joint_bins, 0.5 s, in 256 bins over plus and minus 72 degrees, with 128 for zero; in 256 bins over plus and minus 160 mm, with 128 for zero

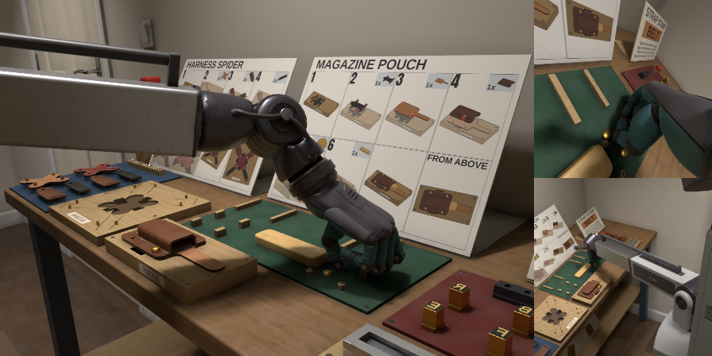R joints 19 79 263 -28 -53 51, 811 -324 -5, 0 1 -100, 53 -85 -1, 0, tips 18 35 104, 20 57 103, 7 35 83, -9 31 76, -18 31 67. Torso joints 638. Base. Camera 385 -740 306, 54 80 -28, 82 -57 -6

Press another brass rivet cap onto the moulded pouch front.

128 130 126 129 126 127 1 128 129 128 128 128 128 128 126 122 128 127 123 129 127 124 128 128 128 128
